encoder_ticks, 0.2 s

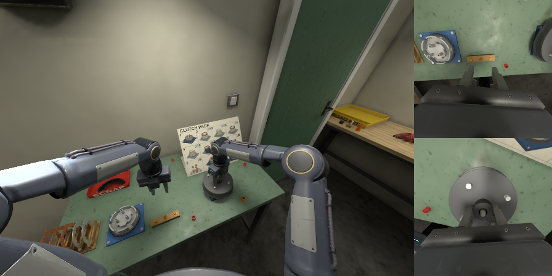R joints -8 53 26 77 -42 69 -2, 530 -24 91, 0 0 -100, 76 -65 0, 41. L joints -14 7 -6 111 -21 66 35, 377 221 193, 1 1 -100, 29 -96 0, 41. Torso joints 524. Base. Camera 62 6 703, 80 5 -59, 6 -100 0
1963,2654,2346,2928,1569,2832,2024,41,1884,2130,1981,3315,1804,2795,2449,41,524,0,0,2048

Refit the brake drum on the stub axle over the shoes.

1962,2655,2345,2928,1568,2831,2024,31,1884,2130,1981,3316,1803,2795,2449,41,525,0,0,2048
